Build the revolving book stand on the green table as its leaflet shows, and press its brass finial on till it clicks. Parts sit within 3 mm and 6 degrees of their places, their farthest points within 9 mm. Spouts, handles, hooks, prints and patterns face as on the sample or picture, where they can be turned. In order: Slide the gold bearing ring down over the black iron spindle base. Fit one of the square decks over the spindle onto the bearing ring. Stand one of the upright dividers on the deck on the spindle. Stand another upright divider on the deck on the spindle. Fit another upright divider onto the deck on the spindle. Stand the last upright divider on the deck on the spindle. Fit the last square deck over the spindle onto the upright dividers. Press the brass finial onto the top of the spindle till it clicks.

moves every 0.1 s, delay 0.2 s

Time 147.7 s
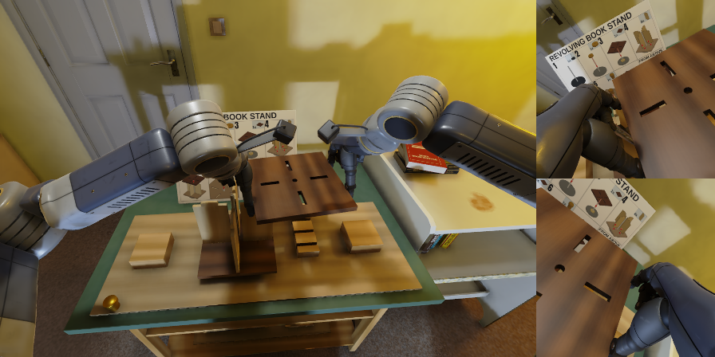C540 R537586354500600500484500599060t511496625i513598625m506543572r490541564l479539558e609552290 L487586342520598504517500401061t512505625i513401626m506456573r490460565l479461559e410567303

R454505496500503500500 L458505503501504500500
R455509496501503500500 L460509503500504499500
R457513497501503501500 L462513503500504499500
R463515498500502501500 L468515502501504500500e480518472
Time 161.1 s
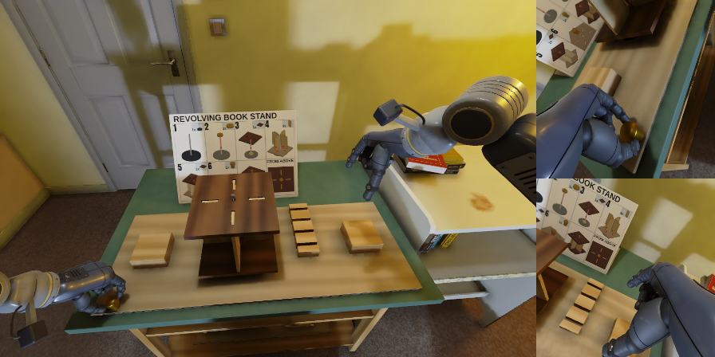C540 R548582348474597498492500600062t514495624i515598625m506543574r490540566l478539559e618568278 L409642311500600500441500419013t515473624i515433625m506456567r490460559l479460554e396617220

L522461517m500499499r499499499e477481529
L527461521e477479536
L530462522e479477540
L530462521
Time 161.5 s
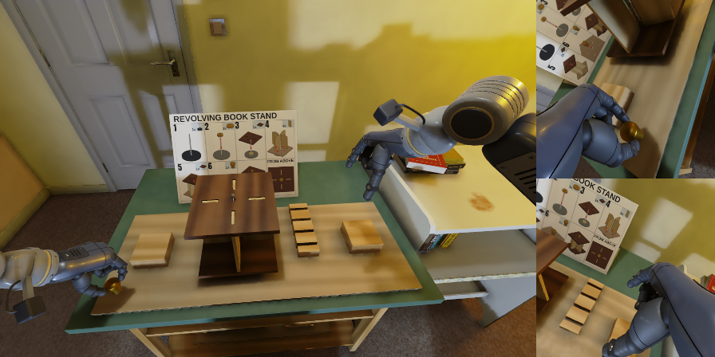C540 R548582348474597498492500600062t514495624i515598625m506543574r490540566l478539559e618568278 L415628316500600500441500419013t515473624i515433625m506456565r490459558l479459553e388611228

L531463520
L532464520
L534465520
L535466520e500469546
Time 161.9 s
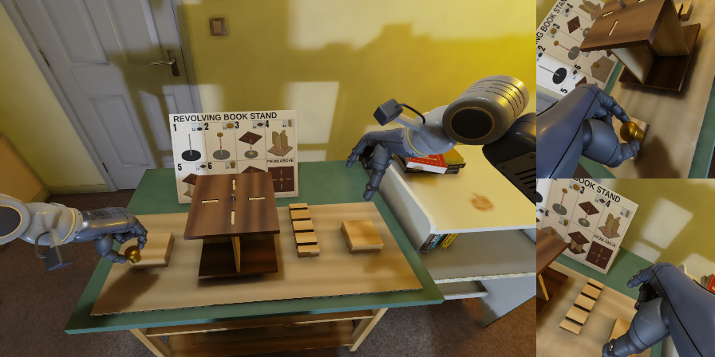C540 R548582348474597498492500600062t514495624i515598625m506543574r490540566l478539559e618568278 L428612325499600500441499419014t515473624i515433625m506455564r490459558l479459553e381600247

L536467520e504468545
L538469519e510469545
L540472519e515473543
L541474519e520473542
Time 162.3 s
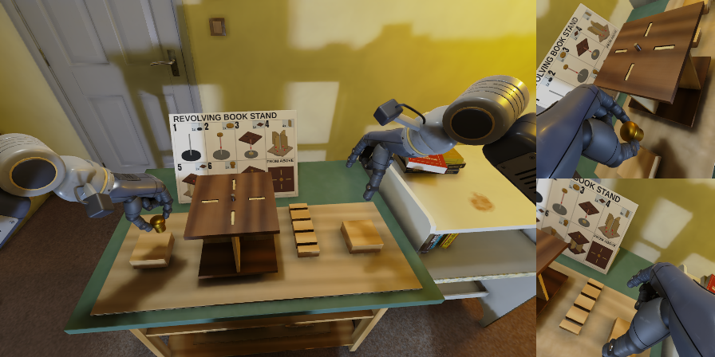C540 R548582348474597498492500600062t514495624i515598625m506543574r490540566l478539559e618568278 L443597334499600500441499419014t515473624i515433625m506455564r490459558l479459553e381586267

L543479519e524475540
L545484518e526479536
L546492517e528484532
R500499499 L542500515
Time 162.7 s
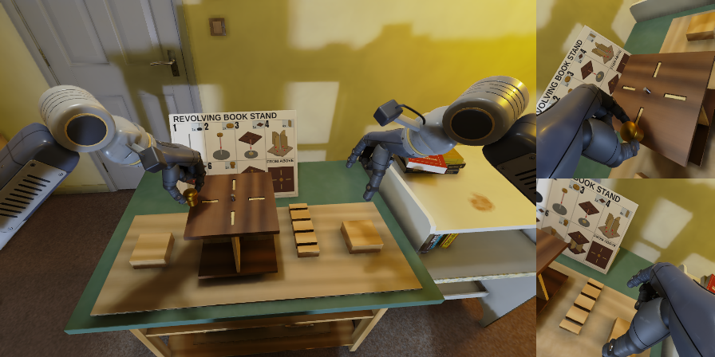C540 R548582348474597498492500600062t514495624i515598625m506543574r490540566l478539559e618568278 L461586343499600500441499419014t515473624i515433625m506455564r490459558l479459553e389574285

L528508510
L514511504
L504508500
hold
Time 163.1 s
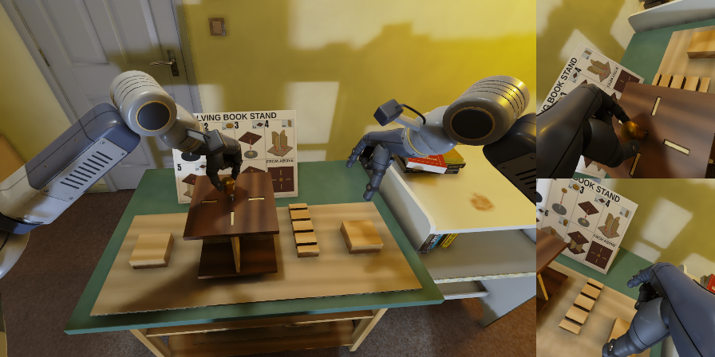C540 R548582348474597498492500600062t514495624i515598625m506543574r490540566l478539559e618568277 L478586350499600500441499419014t515473624i515433625m506455565r490459558l479459553e400569297

hold
hold
L498500499
L497501499
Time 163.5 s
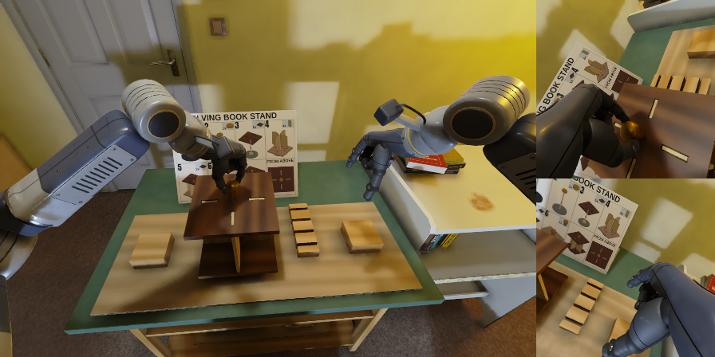C540 R548582348474597498492500600062t514495624i515598625m506543574r490540566l478539559e618568278 L480588350500600500441500419014t515473624i515433625m506455565r490459558l479459553e401571297

L497502499
L498504499
L499506499
L499506499
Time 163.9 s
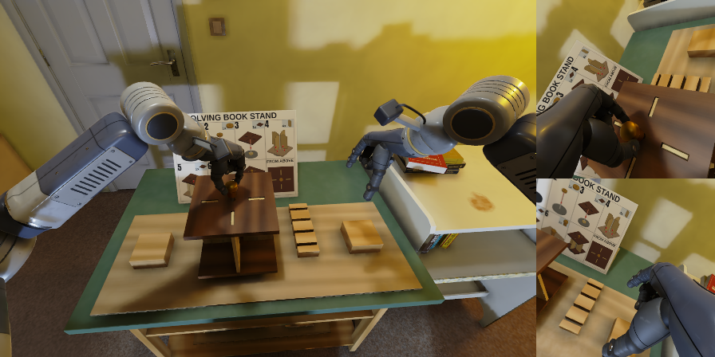C540 R548582348474597498492500600062t514495624i515598625m506543574r490540566l478539559e618568277 L479589350500600500441500419014t515473624i515433625m506455565r490459558l479459553e401572297

L499505499
L499503499
L500501499
hold
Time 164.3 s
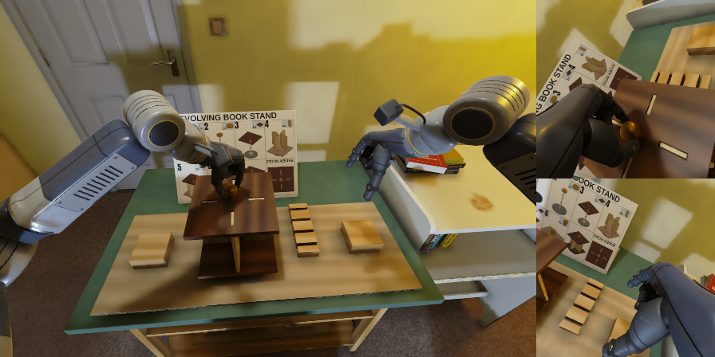C540 R548582348474597498492500600062t514495624i515598625m506543574r490540566l478539559e618568277 L479592350500600500441500419014t515473624i515433625m506455565r490459558l479459553e400574296

hold
hold
L499500498t500486496i502514496m500500501r500499500
L499501498t502476492i504523492
L499502499t503470489i505529489m500500499r500499499l500500499
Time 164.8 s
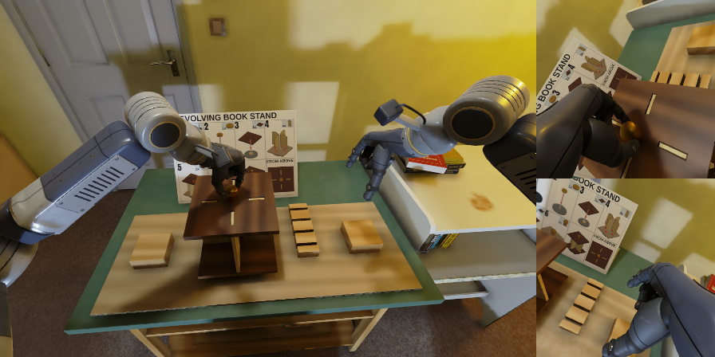C540 R548582348474597498492500600062t514495624i515598625m506543574r490540566l478539559e618568277 L479593350500600500441500419014t515473624i515433625m506455565r490459558l479459553e400574296

L499503499
L499505499m500500498r500499498l500499499
L499508499l500499499
L499510499t503470488
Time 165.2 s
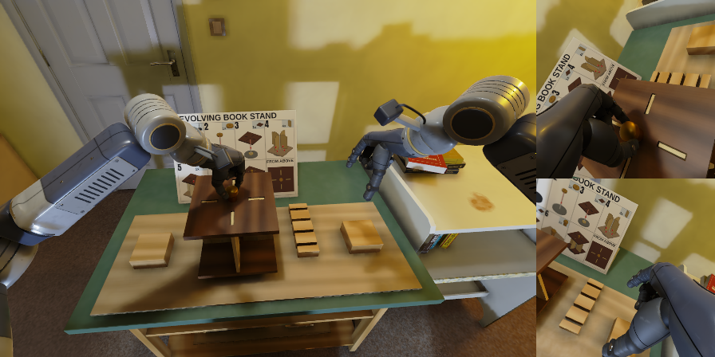C540 R548582348474597498492500600062t514495624i515598625m506543574r490540566l478539559e618568278 L479593350500600500441500419012t515471624i515435625m507455564r490458557l478459552e400575296

L499512499
L499515499
L499517499499500501500
L498518500
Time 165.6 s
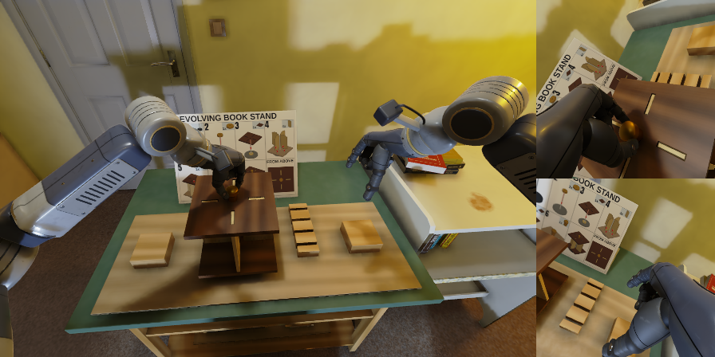C540 R548582348474597498492500600062t514495624i515598625m506543574r490540566l478539559e618568278 L479594351500600501441501419011t514471624i515434625m507455563r490457556l478458551e400575297

L498519500
hold
hold
L498515500e498503498
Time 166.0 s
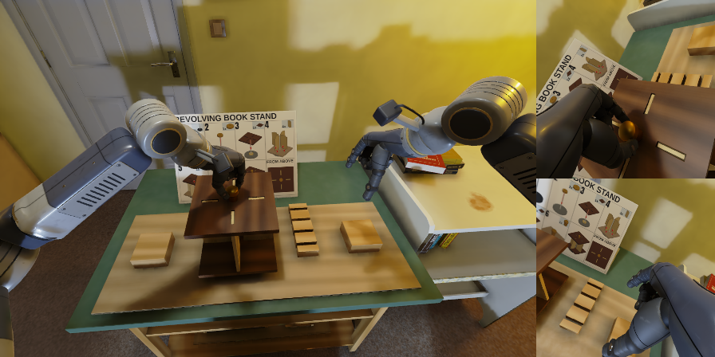C540 R548582348474597498492500600062t514495624i515598625m506543574r490540566l478539559e618568279 L479594352501600502441502419012t514471623i515434625m507455563r490457556l478458551e400576297

L498511500e497500498
L498507500
L499502499
L499499499
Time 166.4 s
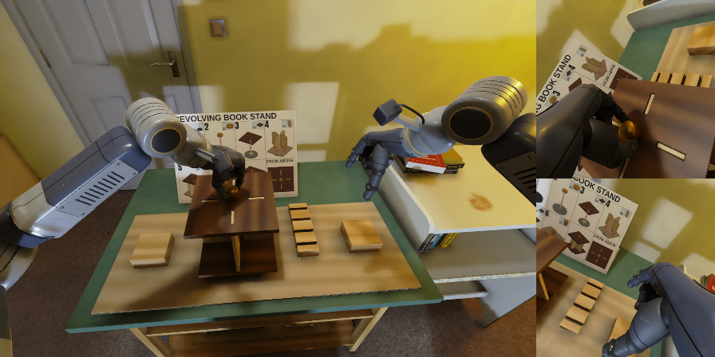C540 R548582348474597498492500600062t514495624i515598625m506543574r490540566l478539559e618568279 L479594351500600502441502419012t514471623i515434625m507455563r490457556l478458551e400575297

L499497499
L499497499
hold
L499497498
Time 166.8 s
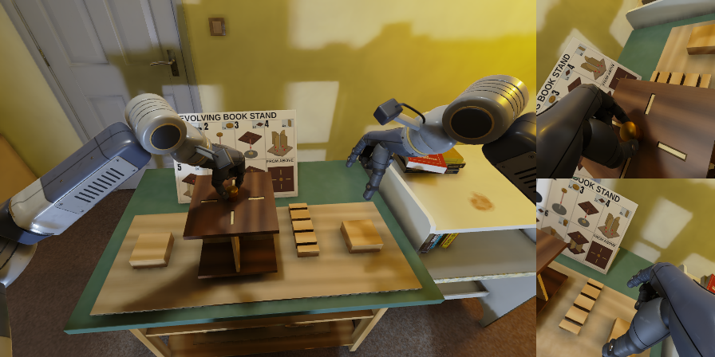C540 R548582348474597498492500600062t514495624i515598625m506543574r490540566l478539559e618568278 L479593350500600500441500419012t514472624i515435625m507455563r490457556l478458551e400574296

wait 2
L499498499
L499500499t503477492i504521492
Lt501492498i501507498
Lt500501500i500499500
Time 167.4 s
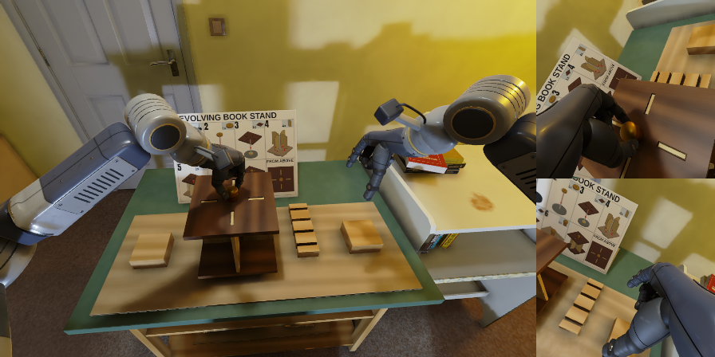C540 R548582347474597498492500600062t514495624i515598625m506543574r490540566l478539559e618568277 L479593350500600501441500419012t514471624i515435625m507455563r490457556l478458551e400574296

Lt499502500i498498500
Lt499503500i499497500
Lt500504500i500496500
Lt500509500i500491500m500501505r500501502l501502502
Li500494500m500502507r500502506l500501503
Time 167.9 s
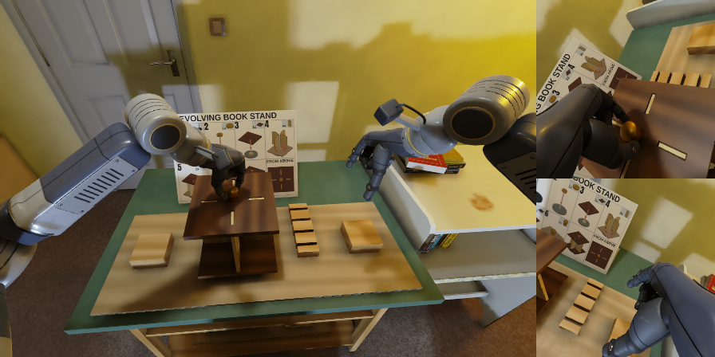C540 R548582348474597498492500600062t514495624i515598625m506543574r490540566l478539559e618568278 L479593350500600500441500419016t514475624i515431625m506455563r490457556l478458551e400574296

Lm500502508r500501504l501502506
Li500499500m500500506r500501503l500501503
L499498499t501500500m500499504r500500502l501502503
L499492499l501501503
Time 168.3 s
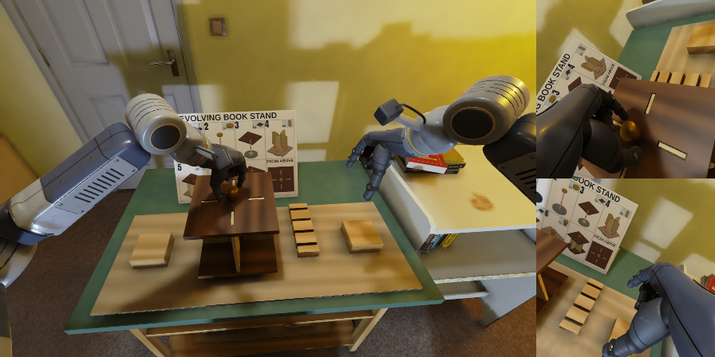C540 R548582348474597498492500600062t514495624i515598625m506543574r490540566l478539559e618568278 L479593350499600500441500419027t514483624i515424625m506458571r490459561l478460555e400574296

L499485498r500500502
L497476497m500500501r500500502l500500502
L491471495r500500502
L477476489r500500502e485489489
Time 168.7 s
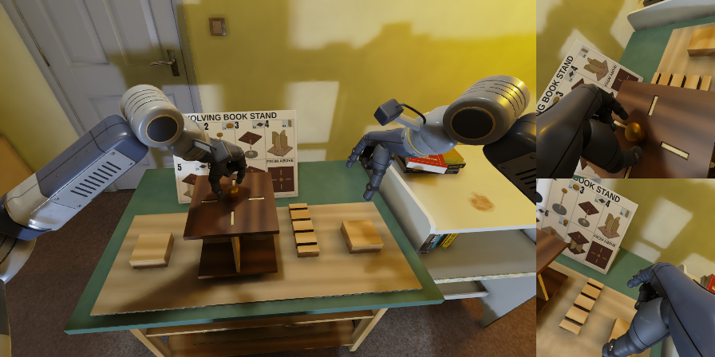C540 R548582348474597498492500600062t514495624i515598625m506543574r490540566l478539559e618568278 L478589350500600500441500419027t515482624i515424625m506456574r490459563l479461559e400572296

Re500497500 L463484482
L454491478
L452495478r500501501
L454497479
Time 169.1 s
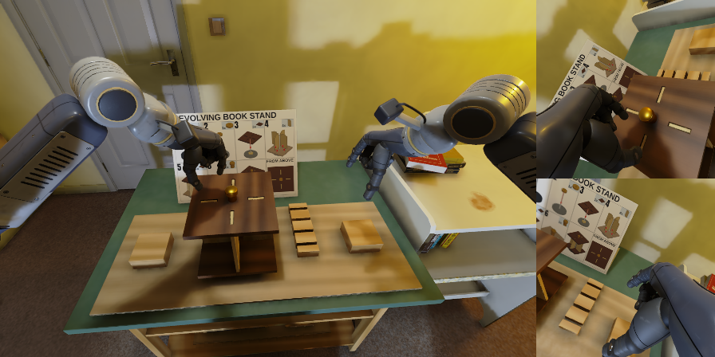C540 R548582348474597498492500600062t514495624i515598625m506543574r490540566l478539559e618567277 L467580345499600501441500419027t515482624i515424625m506457574r490459565l479461559e394568292

L459497481
L469498485
L480498490
L491498494
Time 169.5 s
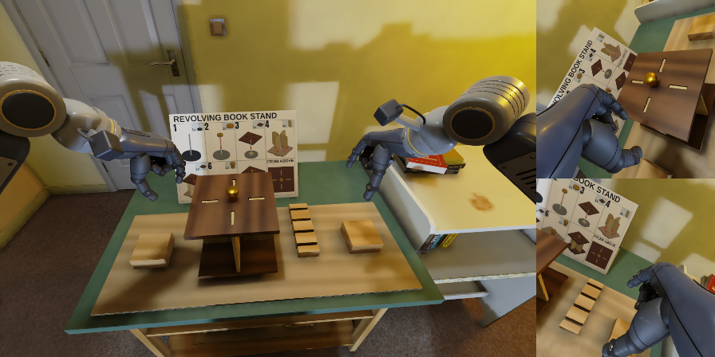C540 R548582348474597498492500600062t514495624i515598625m506543574r490540566l478539559e618567277 L448579337500600501441501419027t515482624i515424625m506457574r490460566l479461559e384573279

hold
L500500499
hold
hold
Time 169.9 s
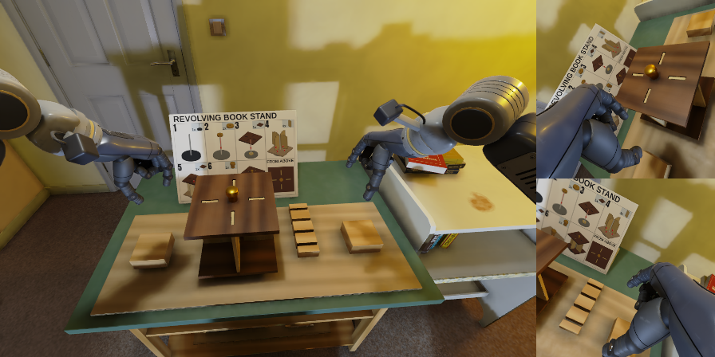C540 R548582348474597498492500600062t514495624i515598625m506543574r490540566l478539559e618567277 L445578335500600500441500419027t515482624i515424625m506457574r490460566l479461559e382575275

hold
hold
hold
hold
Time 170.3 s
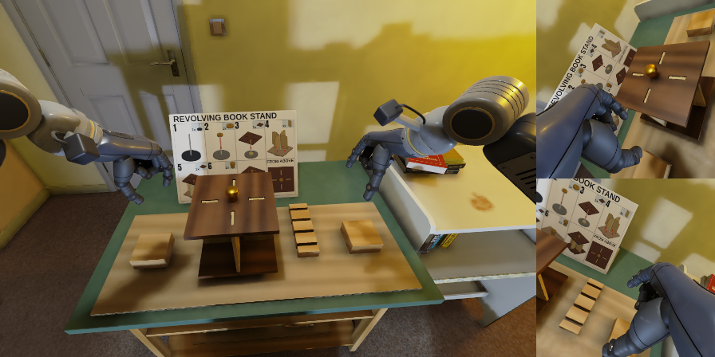C540 R548582348474597498492500600062t514495624i515598625m506543574r490540566l478539559e618567277 L444578335500600500441500419027t515482624i515424625m506457574r490460566l479461559e382575275

hold
hold
hold
hold
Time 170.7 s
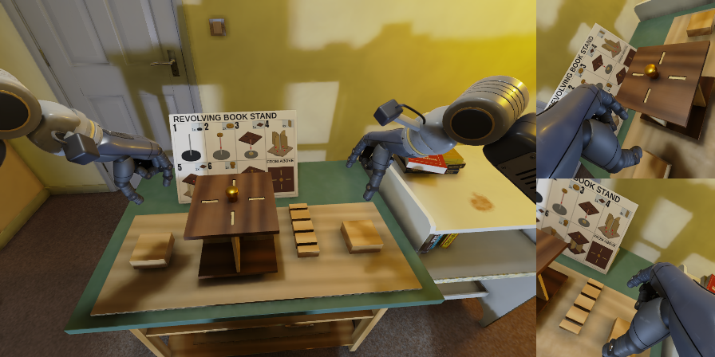C540 R548582348474597498492500600062t514495624i515598625m506543574r490540566l478539559e618567277 L444578335500600500441500419027t515482624i515424625m506457574r490460566l479461559e382575275

done
